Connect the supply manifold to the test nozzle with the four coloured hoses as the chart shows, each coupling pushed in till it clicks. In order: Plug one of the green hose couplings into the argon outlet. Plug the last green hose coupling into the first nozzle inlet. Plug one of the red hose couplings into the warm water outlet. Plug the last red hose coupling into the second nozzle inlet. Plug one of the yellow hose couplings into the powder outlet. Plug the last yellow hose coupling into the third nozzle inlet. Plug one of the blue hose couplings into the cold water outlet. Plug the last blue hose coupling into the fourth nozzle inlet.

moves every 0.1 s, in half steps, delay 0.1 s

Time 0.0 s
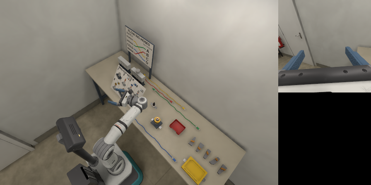C555 R454721396407511534535506594110e455714301

hold
B500500504
B500500513
B500500528
R498500500 B500500545
B500500561
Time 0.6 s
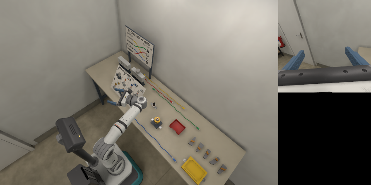C555 R452721397406511532533506594110e455714301

R498500500 B501500576
R498500500 B501501588
R498500500 B501501599
B502501607
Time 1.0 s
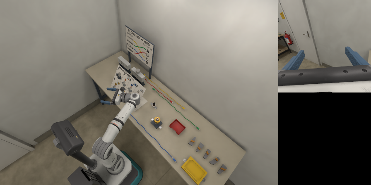C555 R437721397402511519520506598110e453714302

B502502610
R500500500500498500500 B501501610
B501502607
B500503598
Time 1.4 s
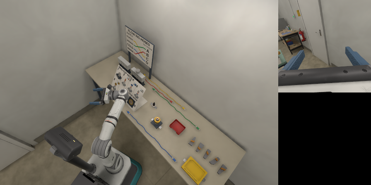C555 R415721392401511496497506600110e451714304

B499502587
B500503574
R498502506 B501504557
B498503538
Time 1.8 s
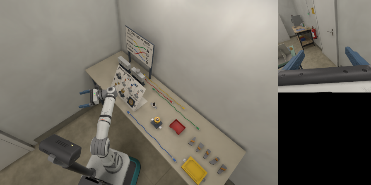C555 R396721385403511477478506597110e448714306

R506496494 B500504523
R500502504500502500500 B504504517
B511504517
B519504519
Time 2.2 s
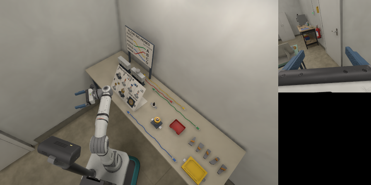C555 R390721384405511471472506596110e448714307

B528504520
B535503521
B541502525
B546502531
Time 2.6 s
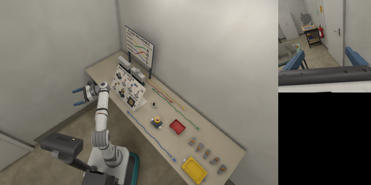C555 R385721390407511465465506594110e448714318

B549503538
R500500500 B552503542
B553503543
B553503544
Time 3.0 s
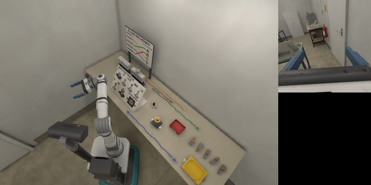C555 R378721404411511455456506589110e449714339

B552504545
B552505543
B549505538
B545505532
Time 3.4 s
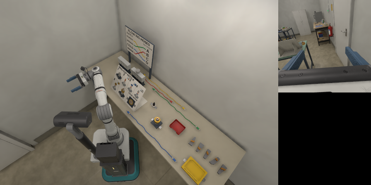C555 R368721417418511444444506583110e447714361

B540505526
B533506519
B526506513
R502498498 B519507506
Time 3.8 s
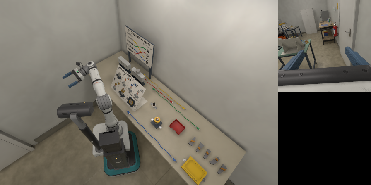C555 R360721426424511436436506576110e444714379

B511507498
hold
hold
hold
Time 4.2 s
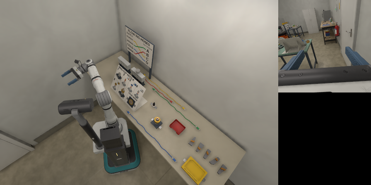C555 R358721430426511434434506575110e442714385

hold
R500498500 B500500500
R500490498e500490500
R500480502e500480500
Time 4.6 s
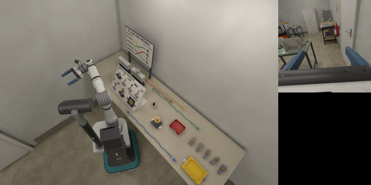C555 R358721430426511434434506575110e442714385

R502478498e500476500
R500488500
hold
R500498500
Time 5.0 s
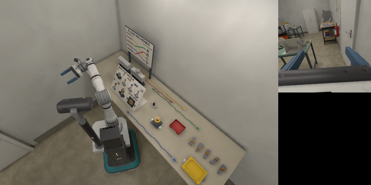C555 R358717430426511434434506575110e442710385

R500494498
R500494500e500492500
R500494500e500490500
R500492500e500490500
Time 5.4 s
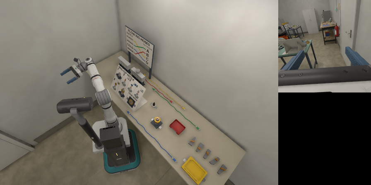C555 R358717430426511434434506575110e442710385

R500490500e500492500
R500490500e500490500
R500492500e500490500
R500492500e500490500
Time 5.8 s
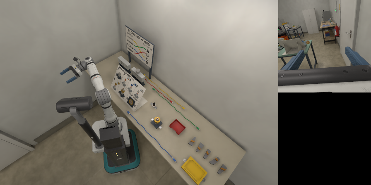C555 R358715430426511434434506575110e442707385

R500492500e500492500
R500492500e500492500
R500492500e500494500
R500494500e500494500
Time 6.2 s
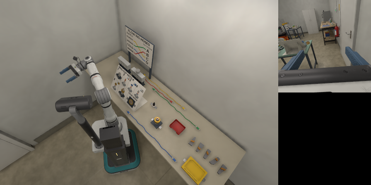C555 R358713430426511434434506575110e442705385

R500496500
R500496500
hold
hold
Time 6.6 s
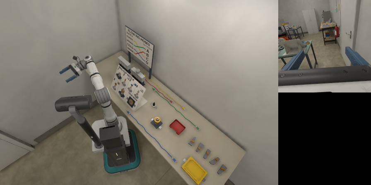C555 R358712430426511434434506575110e442705385

R518498516520508504460
R536494536544516508460
R548490546560518511460
R549492554568518509460
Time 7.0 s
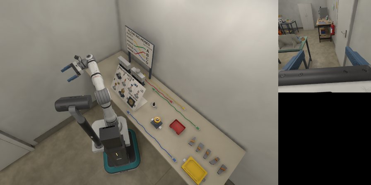C555 R361711434422519441439492579106e443705382

R551492557574514507460
R553490555576510501460
R551492555576508497460
R551492555576504493465
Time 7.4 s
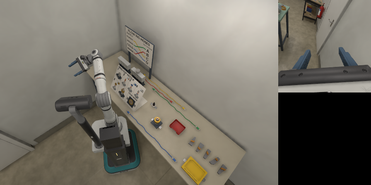C555 R373709446415541466448448568070e444705377

R555492555576500487500
R557492555576496481500
R557494553574492477500
R559494551570488473500
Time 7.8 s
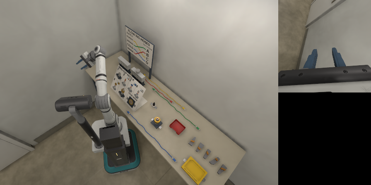C555 R385708457420560495442424530035e444705373

R562496549568484469500
R562496549566482463500
R564496547562480459500
R566496545558478455500
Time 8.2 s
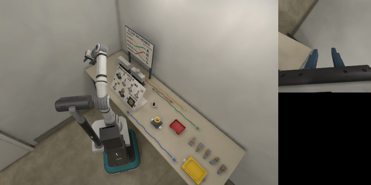C555 R399707468435573522424436485035e443705372

R570498543552476451500
R570498541549472446500
R570500541545470444500
R572502539539470440500
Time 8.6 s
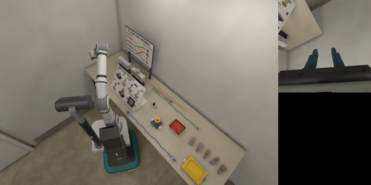C555 R414706477456580542415479451035e443706371

R572502535535468438500
R572502535529468436500
R574504533523468434500
R576506531517466432500
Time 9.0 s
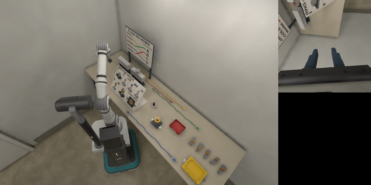C555 R430706485482581555432530433035e443705372

R576506527511466430500
R578506527507466430500
R578508525501468430500
R580512523495468430500
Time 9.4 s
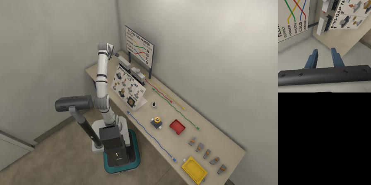C555 R446707491508579561476561425035e442705373

R580512523489468430500
R582512521485470430500
R584516519479472432500
R586516517473474434500
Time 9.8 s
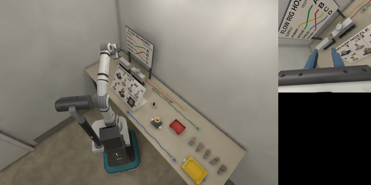C555 R464710495533573560526554420035e442705375

R586516517471474436500
R582516517469478442500
R566512511472484456500
R546510508480490470500
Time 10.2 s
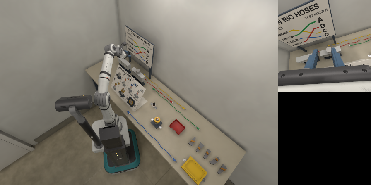C555 R483713498554565553559516421035e442705379

R524506504490496484500
hold
hold
hold
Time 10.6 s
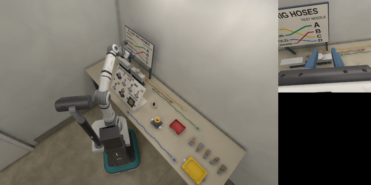C555 R489714499561562550563500423035e442705381

B496500503
B487500510
B478499519
B475500524
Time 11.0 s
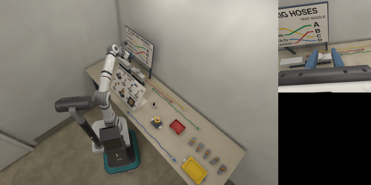C555 R489715498561562550563500423035e443705379

R498500498500498500500 B480500523
hold
R500502504
hold
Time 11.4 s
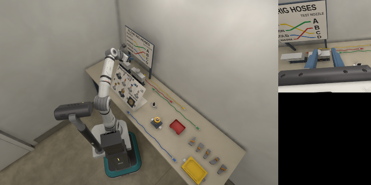C555 R485714490558562553567500426035e444705371

hold
hold
hold
hold
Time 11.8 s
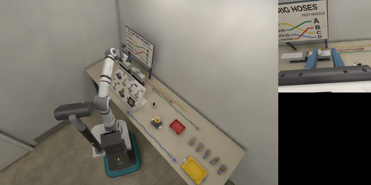C555 R485714491558562553567500426035e444705371

hold
B500500500
R500494500
R500484500e500484500
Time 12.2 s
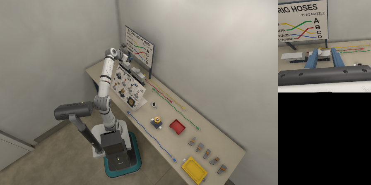C555 R485714491558562553567500426035e444705371

R500470500e500466500
R500458500e500458500
R500448500e500458504
R500448500e500458504
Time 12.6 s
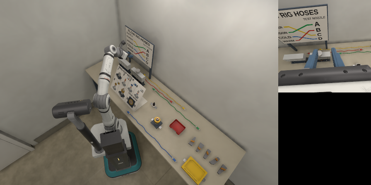C555 R485707491558562553567500426035e444699371

R500456500e500458500
R500462500e500458500
R500460500e500458500
R500456500e500458500
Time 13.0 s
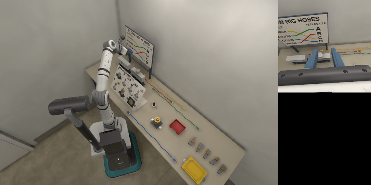C555 R485697491558562553567500426035e444690371

R500458500e500458500
R500460500e500458500
R500460500e500458500
R500464500e500458498
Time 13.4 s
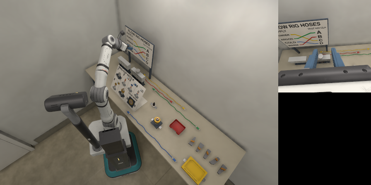C555 R485687491558562553567500426035e444680371

R500476500e500464496
hold
hold
hold
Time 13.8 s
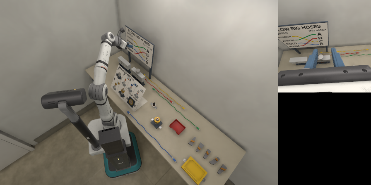C555 R485683491558562553567500426035e444673371

hold
R504500498
R518512488500504500500
R534526476498506502500
R554544463496510504500
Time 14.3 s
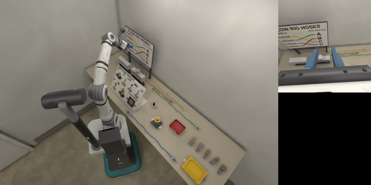C555 R486684490559562552566500425035e443674370

R572560453496516504500
R583568447496520506500
R587572443496520506500
R589574441496522506500
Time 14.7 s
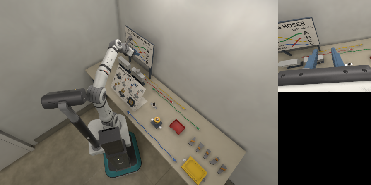C555 R501697480562565544558500419035e442674365

R591574439496524508500
R591574439494524508500
R589574441494524508500
R589574441496526508500
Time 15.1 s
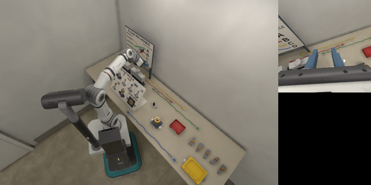C555 R521713467564570532544500410035e440674366

R589574441496526508500
R589574441496526508500
R589574439496528508500
R589574439498528510500
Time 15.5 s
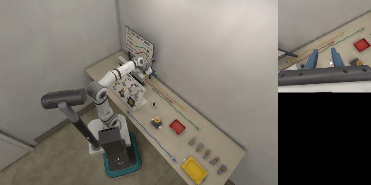C555 R540730454564575517526500403035e443674373

R589574441498528510500
R589574441498528508500
R589574441498528510500
R589572443500528510500
